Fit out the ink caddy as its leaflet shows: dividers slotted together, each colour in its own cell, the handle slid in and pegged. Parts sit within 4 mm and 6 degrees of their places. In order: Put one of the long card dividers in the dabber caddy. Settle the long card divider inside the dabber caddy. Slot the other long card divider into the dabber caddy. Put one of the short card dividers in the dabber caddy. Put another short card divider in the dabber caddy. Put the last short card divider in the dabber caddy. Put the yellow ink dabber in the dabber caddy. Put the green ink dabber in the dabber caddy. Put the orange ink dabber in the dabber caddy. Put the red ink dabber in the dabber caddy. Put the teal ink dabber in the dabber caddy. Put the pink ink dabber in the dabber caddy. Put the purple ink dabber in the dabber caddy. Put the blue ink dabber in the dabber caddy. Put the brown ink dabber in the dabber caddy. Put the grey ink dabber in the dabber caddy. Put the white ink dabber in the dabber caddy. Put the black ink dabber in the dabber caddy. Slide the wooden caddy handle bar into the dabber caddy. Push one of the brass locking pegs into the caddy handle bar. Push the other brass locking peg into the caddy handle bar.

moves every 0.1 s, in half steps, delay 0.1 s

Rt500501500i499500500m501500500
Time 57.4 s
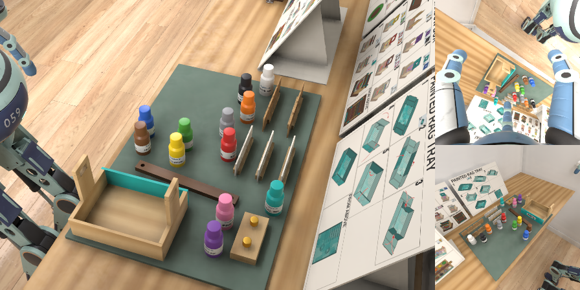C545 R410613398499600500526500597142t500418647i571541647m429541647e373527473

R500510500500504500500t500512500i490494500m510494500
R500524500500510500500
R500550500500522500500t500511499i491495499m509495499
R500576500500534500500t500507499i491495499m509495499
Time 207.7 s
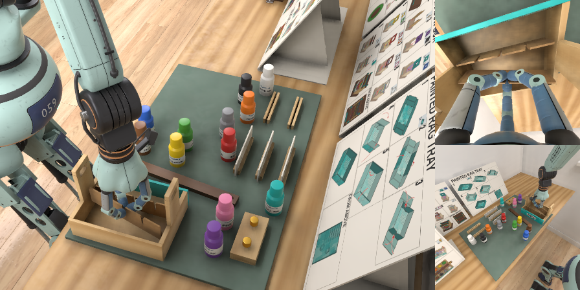C545 R459688392497600498551500414002t500491646i507503645m490505646e431557436

R499514501500466500500
R500510500500478500500
R500510500
hold
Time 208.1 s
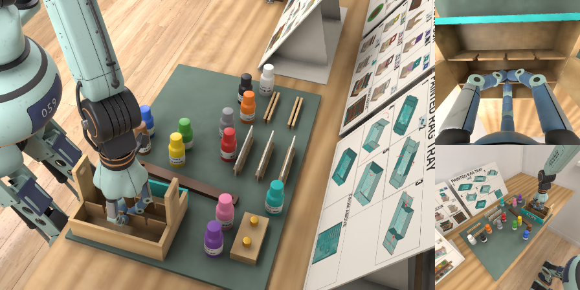C545 R459691392498600498567500425002t500491646i508503645m491505646e432558435

hold
Rt500502499i497500499m504497498
Rt500501499i499500499m501499499
Rt500499500i501501500m499500500
Rt500497500i503502500m497502500
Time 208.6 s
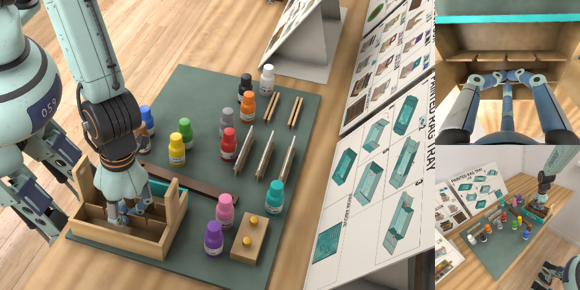C545 R459692392498600498567500425003t500491646i508503644m491506646e432558435

Rt500496500
hold
Rt500497500i501501501
Rt500498501i502502501m499500500
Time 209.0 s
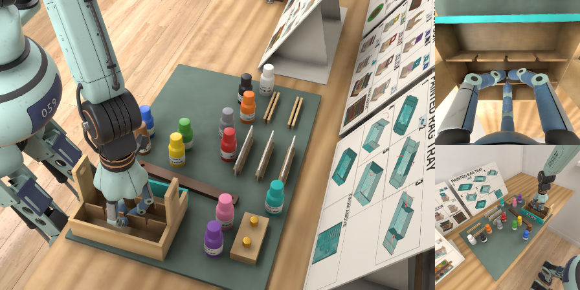C545 R459692392498600498566500425010t500487645i510505644m488507646e432558435

Rt500498501i502502502
Ri502502501m499500500
hold
hold
Rt500495500i505503500m496503500
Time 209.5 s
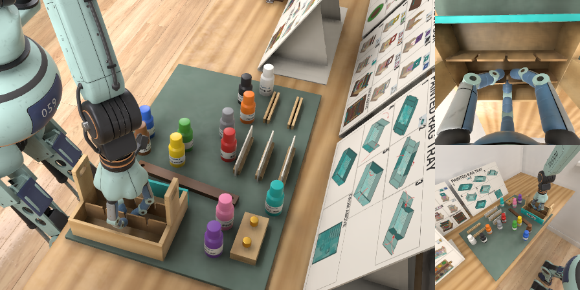C545 R459692392498600498566500425014t500485646i513507646m487507646e432558435

hold
hold
hold
R500492500
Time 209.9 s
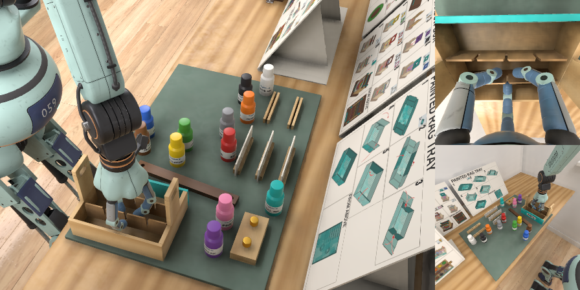C545 R459692392498600498566500425023t500480646i517510646m483510646e432558435

R500476500
R503454503500504500500t500501500i499499500m501499500
R511430506500508500500t500505499i495497498m506496498
R532432519500512500500t500501500i499500500m501499500
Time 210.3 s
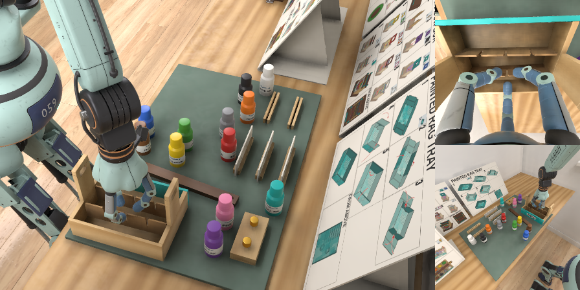C545 R460682393498600497564499423021t500482646i516509646m484509646e428553439

R561458539501516499500t500504499i495498498m505497498
R582486552501518499500t500500501i500500501m500500501
R589498554501518499500t500503499i496498499m504498499
R590500555501518499500t500499500i501500501m499500501
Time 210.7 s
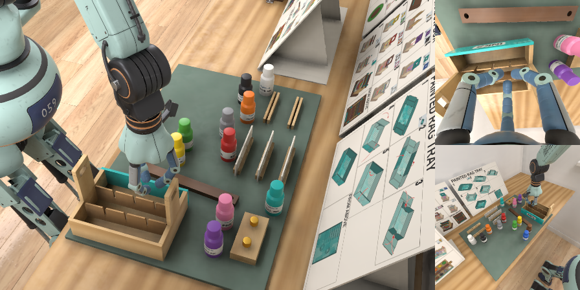C545 R474677402498600498555499417015t500484646i514508645m487508646e431551445

R587500555501518499500t500499500i501500501m498501501
R587500555501518499500
R589502557501518499500
R587502555502516496500t500500501
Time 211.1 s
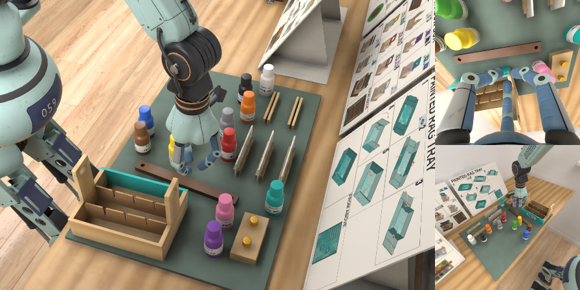C545 R496677415498600498542499409017t500483646i514508646m486508646e442557451

R587500555502516496500
R586500554501518499500
R587500555501518499500
R586502554501516499500
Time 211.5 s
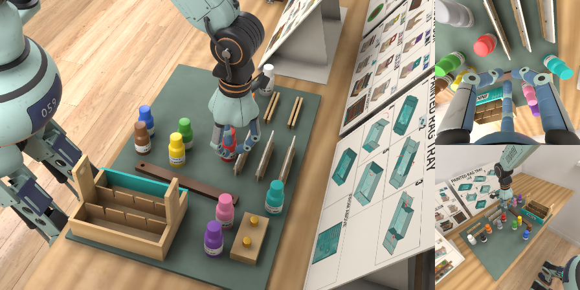C545 R515677427499600499529499404017t500483647i514508646m486508647e451564456

R583504551501516499500
R567512542501516499500
R536522524500510497500
R512522507500504497500
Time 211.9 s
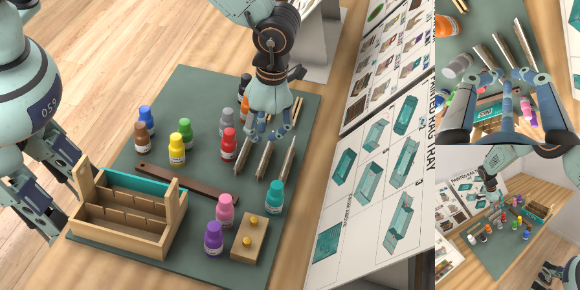C545 R529679436499600499519500402017t500483647i514508646m486508647e458573459

R503510500
R500504500501500499500
hold
hold
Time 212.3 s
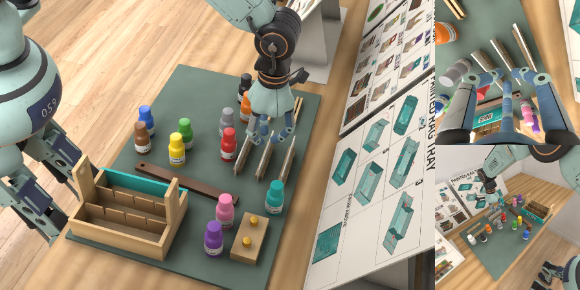C545 R529681436500600500518500402017t500483647i514508646m486508647e458574459

hold
R500510500
R501524501
R501534501500498500500
R503538500
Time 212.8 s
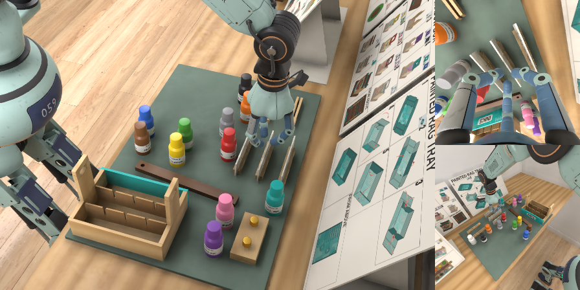C545 R529684436500600500519500402017t500483647i514508646m486508647e460576459

R500536500
R500528500
R500514500
R500504500
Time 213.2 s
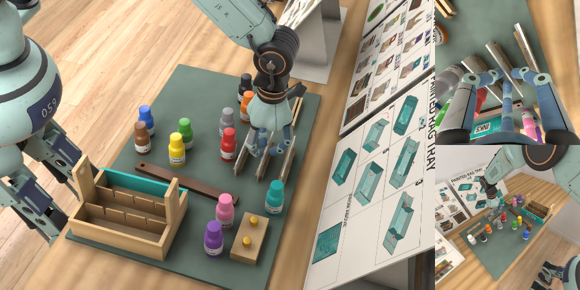C545 R529691436500600500519500402017t500483647i514508646m486508647e461579458

hold
Rt500506500i496498500m504498500
hold
Rt500506500m504498500
Rt500501500i499500500m501499500
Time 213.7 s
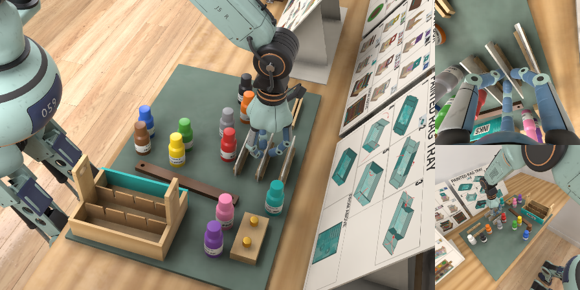C545 R529691436500600500519500402010t500488647i512507646m488507647e461579458

Rt500505498i495497498m505497498
Rt500506497i493496496m508496496
Rm507496496
Ri494496497
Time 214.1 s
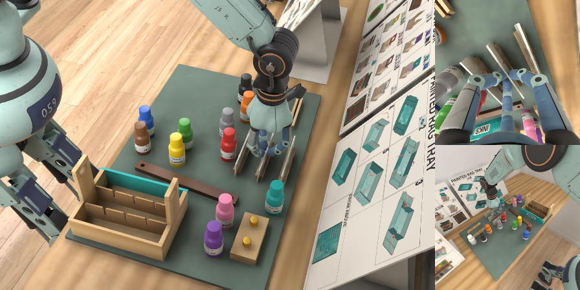C545 R529691436500600500519500402003t500491646i509506646m492504645e461579458

hold
Rt500504498
hold
R500496500
R500490500
R500484500
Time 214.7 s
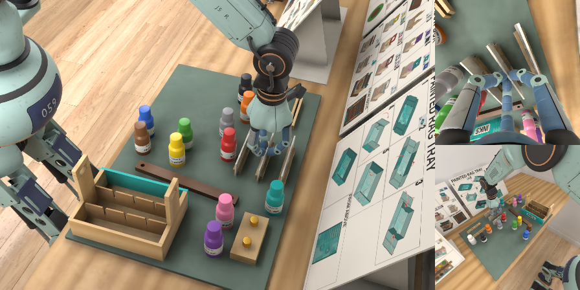C545 R529690436500600500519500402002t500492646i509506646m493504645e461579458

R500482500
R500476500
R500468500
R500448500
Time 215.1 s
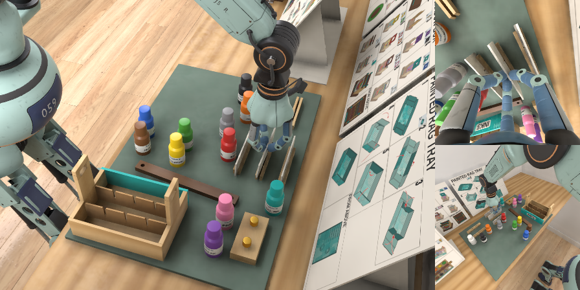C545 R529686436500600500519500402002t500492646i509506646m493503645e460576459

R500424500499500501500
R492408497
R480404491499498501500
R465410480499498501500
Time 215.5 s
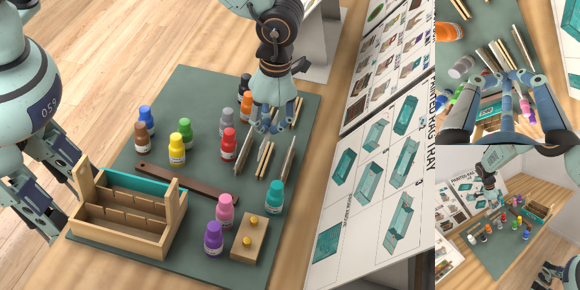C545 R528669435500600499520499402001t500492645i508505645m493504644e453566460

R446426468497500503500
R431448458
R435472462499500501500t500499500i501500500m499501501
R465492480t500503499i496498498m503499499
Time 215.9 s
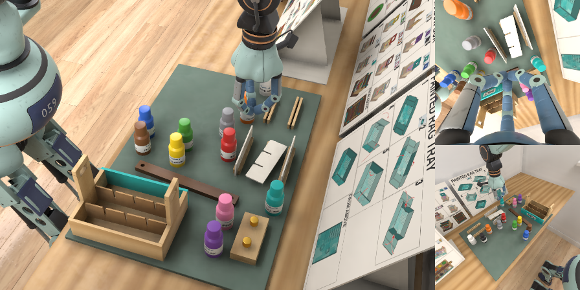C545 R516654428499600497520498402000t500493645i507504645m493504644e443554460

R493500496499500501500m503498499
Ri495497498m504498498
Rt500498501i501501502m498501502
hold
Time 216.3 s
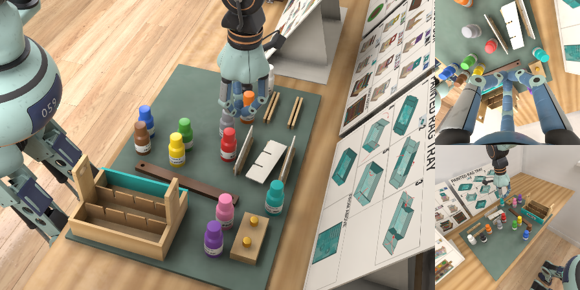C545 R513654427499600497520497402000t500492646i507504646m493504645e442554460

Rt500498501
hold
R500500500
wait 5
R513500502t500493500i506503500m494503500
R530500505
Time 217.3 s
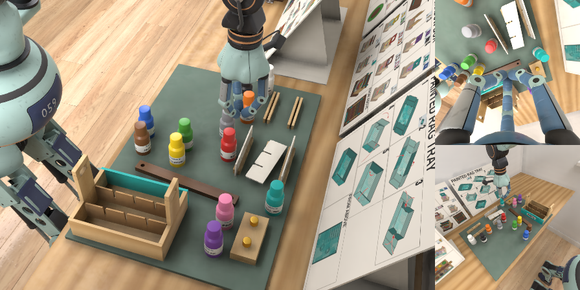C545 R514654427499600497520497402005t500489647i509506647m491506647e443554460

R553504510501500499500
R573510514
R582522514503500500500
R580538515
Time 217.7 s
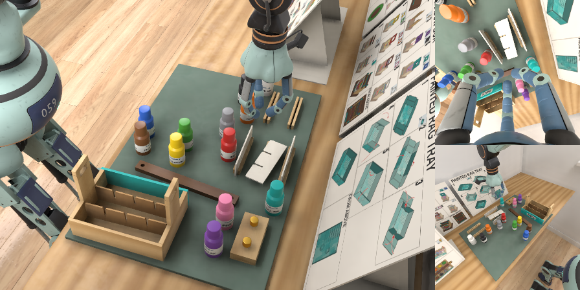C545 R529656430499600498520498402017t500484647i514508647m486508647e452565459

R566558512501502499500
R549574509503502497500
R531582504
R515580502
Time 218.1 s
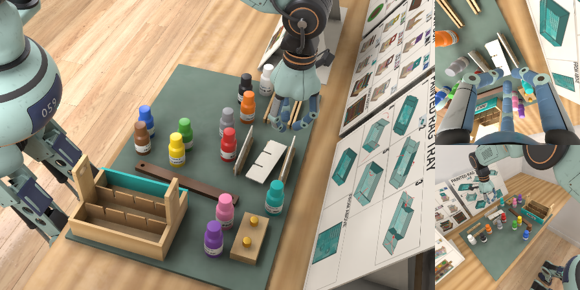C545 R540671432499600500519500402017t500484647i514508647m485508647e462581458

R506562500
R500538500
R500518500
hold
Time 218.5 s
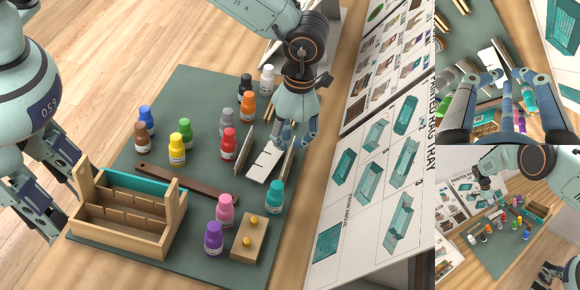C545 R541681432499600500519500402017t500484647i514508647m485508647e464586457

hold
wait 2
R500510500
R501524501
R503536500
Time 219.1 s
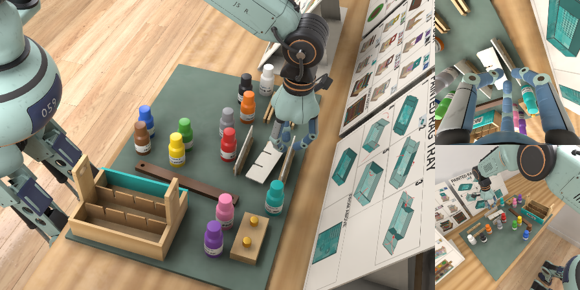C545 R541683432500600500519500402017t500484647i514508647m485508647e465588457

R503540500
R500536500
R500526500501498499500
R500512500
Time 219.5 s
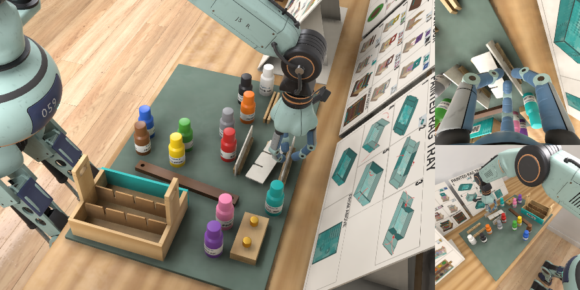C545 R541690432500600500520500402017t500484647i514508647m485508647e466592457

R500506500500500500500
hold
R500500500t500505500i495497500m505497500
hold
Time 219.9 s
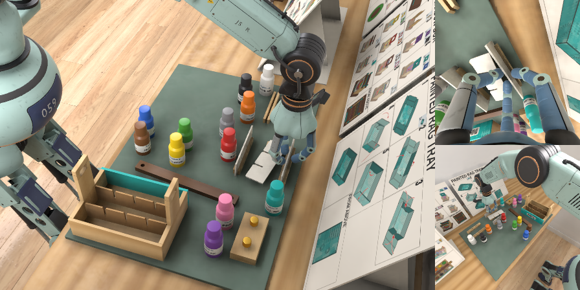C545 R541691432500600500520500402016t500484647i514508647m486508647e466592457

Rt500505500i495497500
Rt500503499i496498498m503498498
Rt500506497i493496496m507496496
Ri492495495m507496496
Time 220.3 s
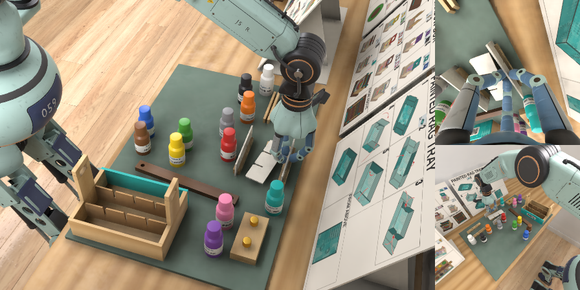C545 R541691432500600500520500402005t500489646i509506647m491505646e466592457

hold
Rm504499498
Rm504500499
R500498500
R500492500
R500486500
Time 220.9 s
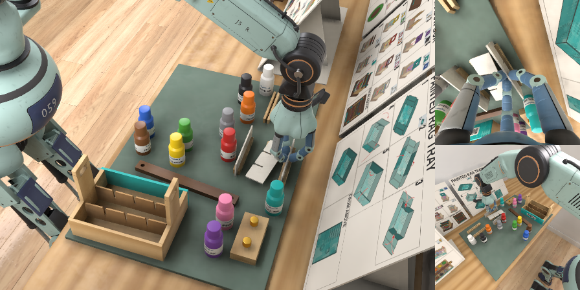C545 R541691432500600500520500402003t500490646i509506646m492503645e466592457

R500482500
R500478500
R500466500i494494496m504501498
R500450500
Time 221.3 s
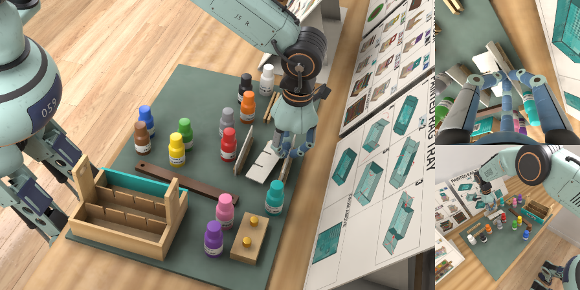C545 R541686432500600500520500402003t500491646i509506646m492503645e465589457

R497426500499500501500
R494406497
R479398492499500501500
R462404483499500501500
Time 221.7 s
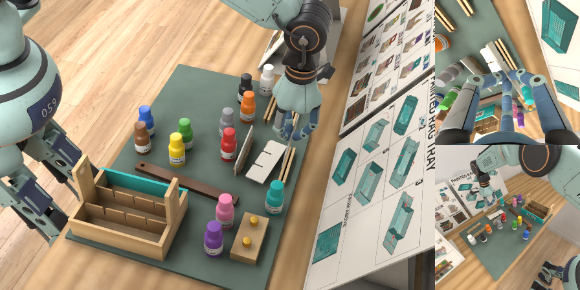C545 R541672432500600499520499402003t500491646i509505646m493503645e462582458

R439422472499500501500
R419446463499500501500
R408472460497500503500
R404488459i494494496m503502499
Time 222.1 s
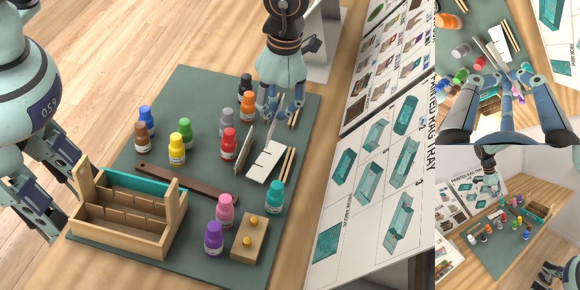C545 R525654425500600498520498402003t500491646i509505646m493503645e448561457

R402496457499498501500
R401500456499498501500i493496496m504498498
R401500456497500503500
R401500456
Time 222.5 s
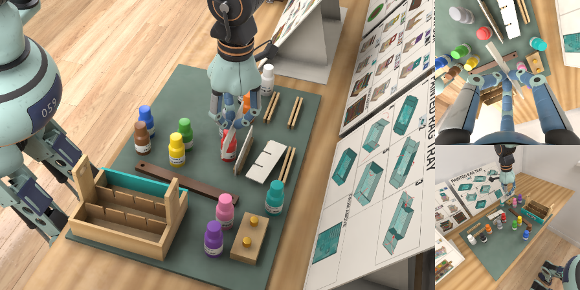C545 R504654416499600496521497402003t500491646i509505646m492503645e436550456

R401500456497500503500
R401500456
R402504457
R402512457497500503500
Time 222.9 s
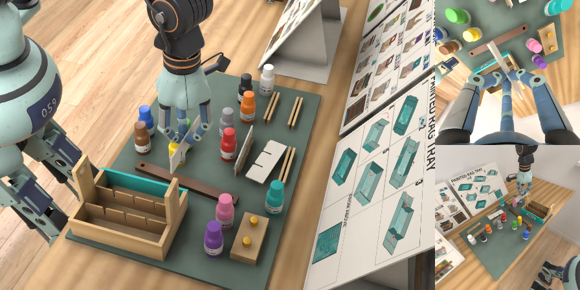C545 R482654406499600495521495402003t500491646i509505646m492503645e425543454

R411530460m505500498
R419552463497500503500
R439574472497500503500
R462584483496500501500
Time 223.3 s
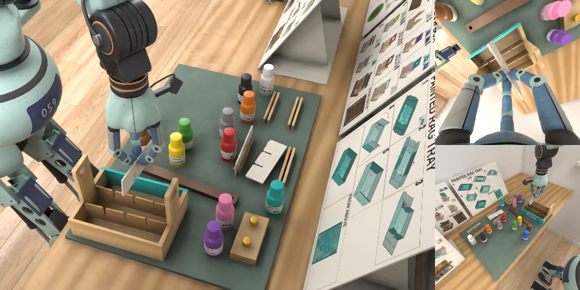C545 R463662398498600493521494402003t500491646i509506646m492503645e422543450

R482572492i494495496
R493548498
R497524500
hold
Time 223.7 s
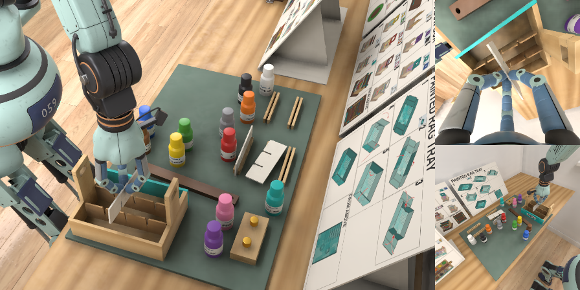C545 R459676396497600492521493402003t500491646i509505646m492503645e426548445

hold
R501500501
hold
hold
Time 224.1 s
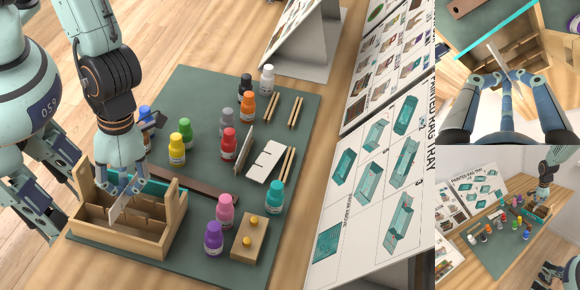C545 R460676396497600492521493403003t500491646i509505646m492503645e426548445

hold
R500502503500498497500
R500504506500494494500
R500506506499494493500
R500508506500496494500i495494497m505501498
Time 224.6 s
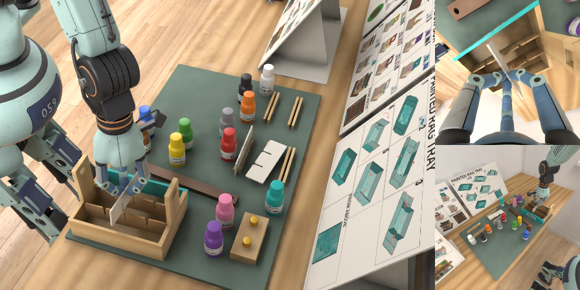C545 R460677397500600492523492403002t500491646i509505646m493503645e425547445

R500508503500498497500
R501508501
R500510503501500499500i493496496m504498498
R499510501504500499500
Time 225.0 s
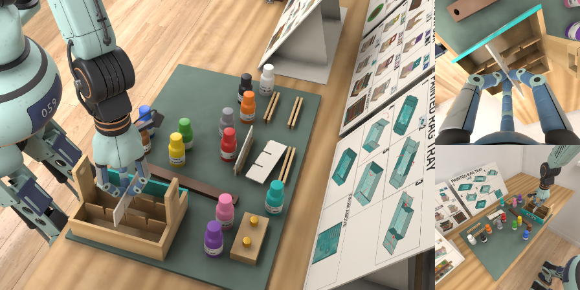C545 R460679398503600492524491403003t500491646i510505646m493503645e426548445

R499508499506500497500
R500508497507500499500
R500506497507500499500
R500508497506500497500
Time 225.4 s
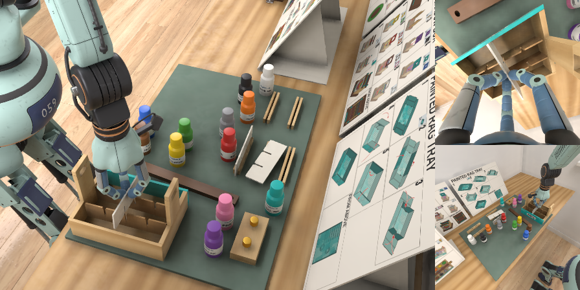C545 R460680398504600496524496403002t500491646i509505646m493503645e426549442

R497510497504500499500
R497512497504500499500
R500510497
R501510499
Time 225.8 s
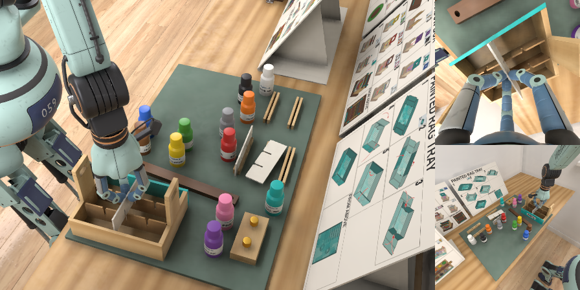C545 R460683397505600500524499403002t500491645i509505646m493503645e427551440

R500510500
R500510500
R500510500
R500510500
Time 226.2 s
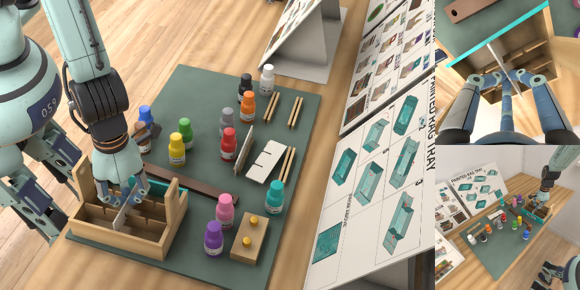C545 R460685397505600500524499403002t500491645i509505646m493503645e427552439

R500508500i494495497m505500498
R500508500
R500510500
R500508500
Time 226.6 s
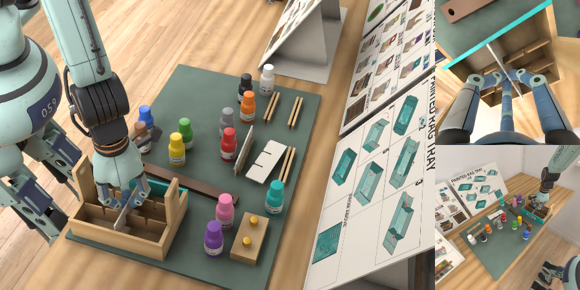C545 R460687397505600500524499403002t500491645i509505646m493503645e428553438

R500504500
hold
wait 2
Rt500502499i497498498m502500499
Rt500499500i499500500m501500500
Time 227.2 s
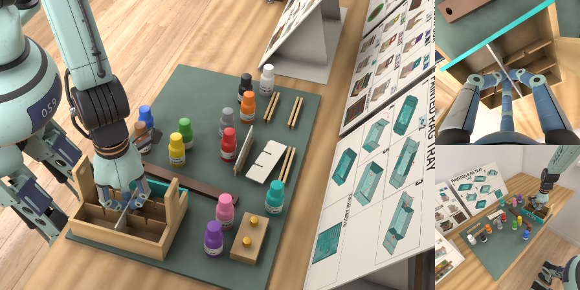C545 R460688397505600500524499403002t500491646i509505647m493503645e428554438

Rt500498500i502501500m498501500
Rt500497500i502501500m497502500
hold
hold
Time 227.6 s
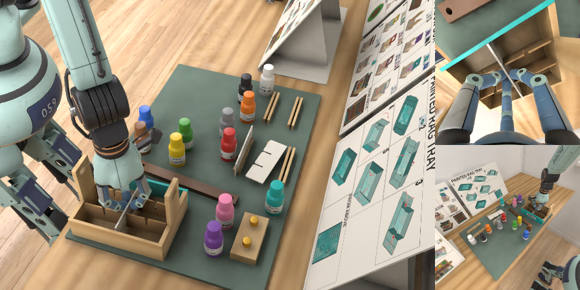C545 R460688397505600500524499403006t500489646i511506647m491503645e428554438

R500492500i501501500m499501501
R500476500t500499501m499502501
R500456500500484500500t500498501m498502502
R500438500499458501500i501500500
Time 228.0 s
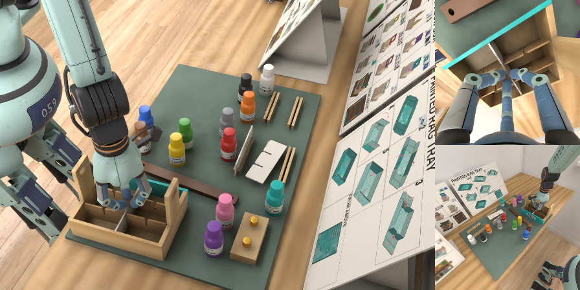C545 R460684397505600500526499403010t500487646i512507647m489506645e426551440

R501428501497440503500
R504426502496430501500m499501500
R515440508496426501500t500502499i498499499m502499499
R533462515497428503500t500505498i493496497m507496497
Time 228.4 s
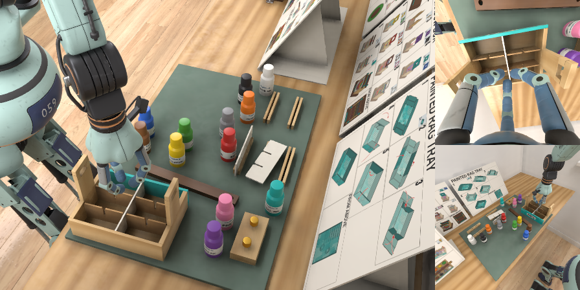C545 R460669397505600499566496425013t500486647i513507647m488507647e421544447

R552482523499428501500t500501499i498499499m501499499
R564494528499428501500t500503499i496497498m504498498
R570500531497428503500t500501502i500500502m500500502
R570502531499428501500t500501500i499500500m501500500
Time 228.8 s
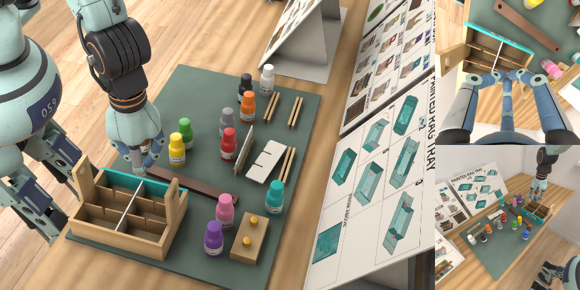C545 R472665403503600500596497471004t500489645i508505645m492505645e426545450

R571500532497428500500t500503499i495498498m505497498
R568500532497428500500t500501499i498499499m501499499
R568500532499428501500t500504499i495497498m504498498
R571500532499428501500t500504499m504498498
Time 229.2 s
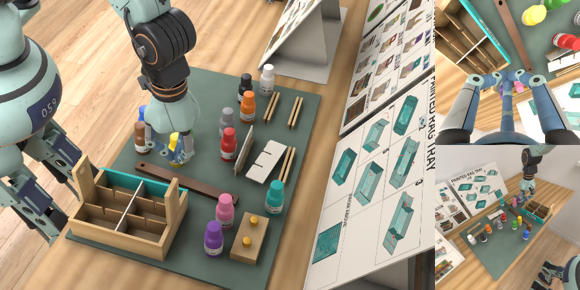C545 R487665409502600500597498526001t500490645i507504645m493504645e433549452

R570500531499430499500t500498501i502501501m498502501
R567500531500428500500t500498501
R563506529499428501500i502501501m498501502
R556514525497428500500
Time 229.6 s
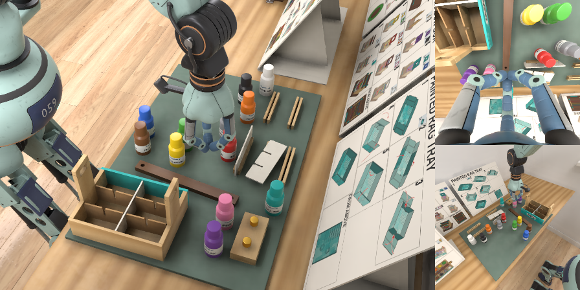C545 R502665416501600500569499572003t500490646i508504646m492505646e441555453

R542532518499426499500
R521554511500428500500
R507568502500428500500
R501572499500430500500
